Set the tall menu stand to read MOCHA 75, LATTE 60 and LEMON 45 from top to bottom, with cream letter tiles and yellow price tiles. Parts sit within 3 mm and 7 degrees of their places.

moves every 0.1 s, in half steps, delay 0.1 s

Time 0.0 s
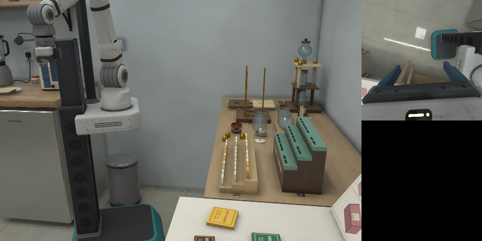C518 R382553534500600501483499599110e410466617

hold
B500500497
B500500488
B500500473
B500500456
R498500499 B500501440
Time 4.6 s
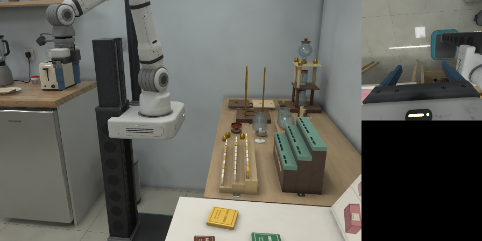C518 R404554524500600501513499599098e455466594

R603520485500468500460
R612522484500464500460
R616524483500462500460
R618524483501462498460
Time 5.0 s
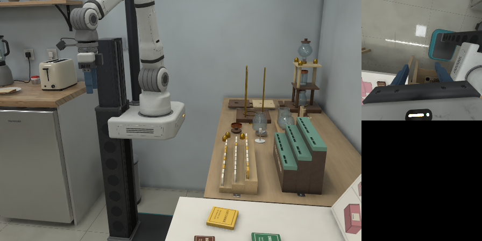C518 R425558521499600501490499600062e461465598

R615526485499462498461
R615528485499464498500
R615530485498464499500
R616532483501464498500
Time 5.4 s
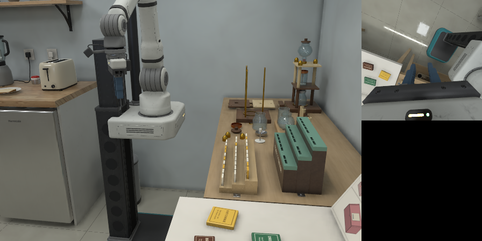C518 R448563517500600501465499594026e464465599

R616534483501462498500
R614536482501462498500
R613538484498462499500
R613540484499464498500
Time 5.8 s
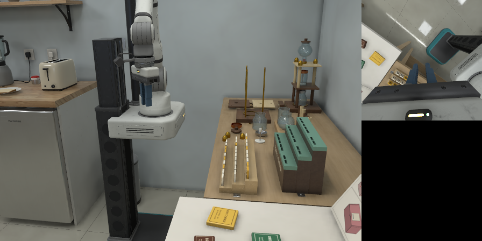C518 R471570514499600501441499581019e467465595

R612542484501464498500
R610544481501462498500
R610550483501462498500
R607554484499464498500
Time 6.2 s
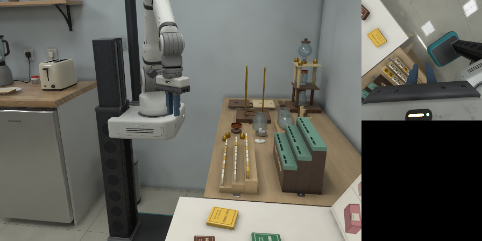C518 R493579511499600501422499563019e473467585

R603560485498464499500
R600566486498462499500
R596574485501462498500
R588580485501464498500
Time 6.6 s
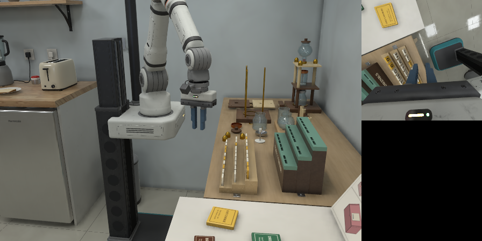C518 R514592508499600500409499540019e483472574

R575588487501466498500
R564594490498470499500
R543590494498482499500
R525576495
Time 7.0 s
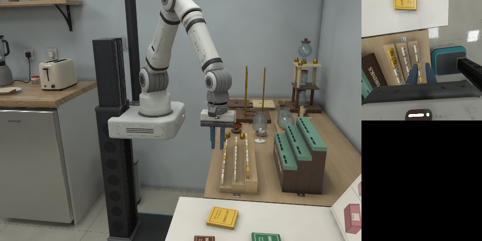C518 R529610506499600500402499519019e496482561

R509554497
R502534499
hold
R500504500
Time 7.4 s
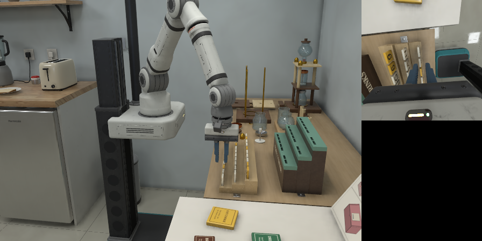C518 R531620505499600500402499518019e501488555

hold
R500500500
hold
R503506503
R507516506
R508534507
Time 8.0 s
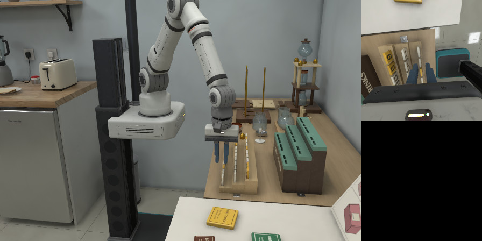C518 R531620506500600500402500518019e501489554

R508548507500498500500
R507552504
R503548503
R499534502
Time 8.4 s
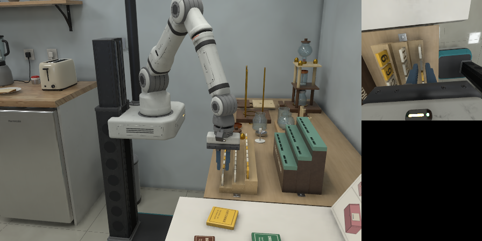C518 R533629507499600500402499517019e505493550

R500522500
hold
R500502500
hold
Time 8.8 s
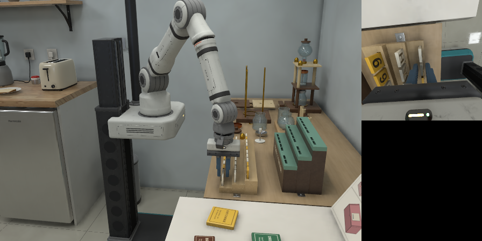C518 R533634507500600500402500517019e507497548

hold
R500500500500500500482
hold
hold
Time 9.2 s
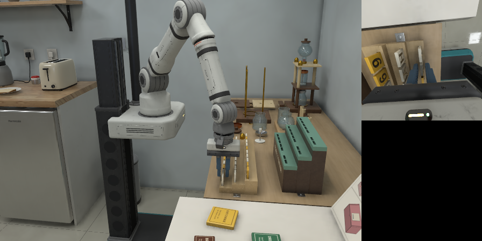C518 R533634507500600500402500517013e507496548

hold
hold
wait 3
R500486500
R500470500
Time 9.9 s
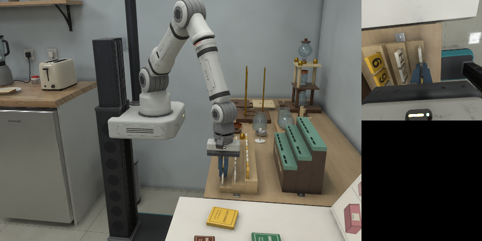C518 R533634507500600500402500517005e507497548

R500442500
R502420501
R514402508
R530398517
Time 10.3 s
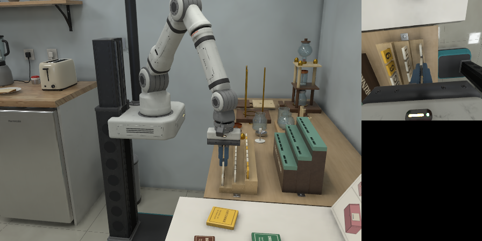C518 R533621507500600500402500517005e504490553

R550404530
R566416537
R577428544
R584438548
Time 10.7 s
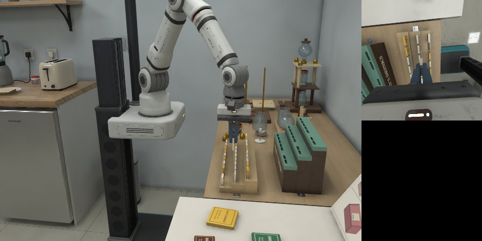C518 R544603513499600499402499517005e502482565

R587446551
R591452552
R593458553
R594464556
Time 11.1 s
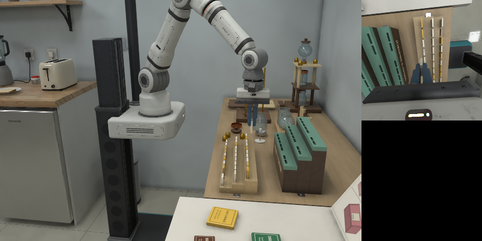C518 R562592524499600499402499517005e506479574

R596468556
R596470556
R596476556
R596480556502500499500
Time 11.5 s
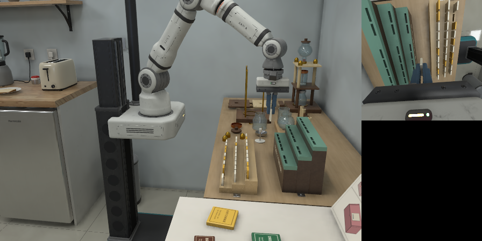C518 R581585535499600499402499518005e513481579

R597484559
R599490559501500498500
R597500559
R593508553
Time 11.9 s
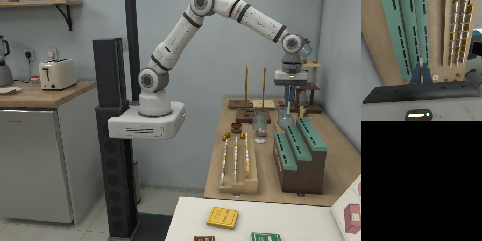C518 R602582547499600500402500517005e523486582

R577520544
R557528534
R532528520
R513522506
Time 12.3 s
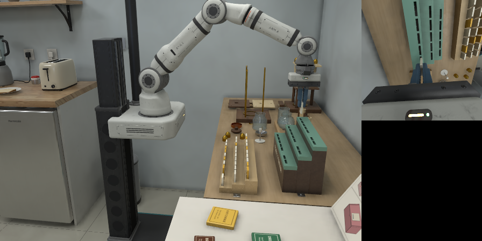C518 R616587555499600500402500517005e534494585

R502514501
hold
hold
hold
R496504499
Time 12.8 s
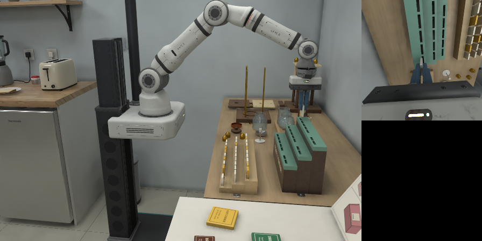C518 R617589555500600500402500517005e536496585

R496510501
R496512501
R496512501
hold
